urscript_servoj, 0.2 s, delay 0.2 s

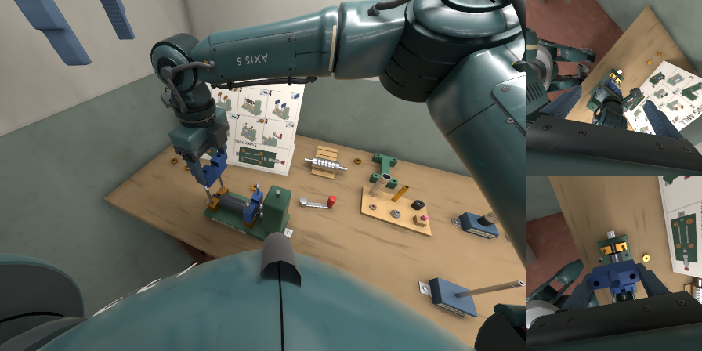R joints 112 -10 -101 77 -66 80 13, 387 142 185, 1 1 -100, 94 -34 0, 76. L joints 157 41 -120 95 -42 105 -33, 360 219 427, 0 0 -100, 98 18 0, 110. Torso joints 407. Base. Head 4 48. Camera 108 6 473, 67 5 -74, 7 -100 0
servoj([1.9521, -0.1803, -1.7626, 1.3406, -1.1471, 1.4048, 0.2318]) # right
rq_move(79) # right
servoj([2.7366, 0.7128, -2.1014, 1.6620, -0.7280, 1.8326, -0.5685]) # left
rq_move(0) # left
set_torso([0.407])
set_base([0.000, 0.000, 0.0000])
set_head([0.0682, 0.8390])

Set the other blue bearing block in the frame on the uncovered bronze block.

servoj([1.9288, -0.2315, -1.7742, 1.2644, -1.1558, 1.4122, 0.2003]) # right
rq_move(105) # right
servoj([2.7374, 0.7119, -2.1007, 1.6631, -0.7270, 1.8323, -0.5666]) # left
set_head([0.0678, 0.8368])
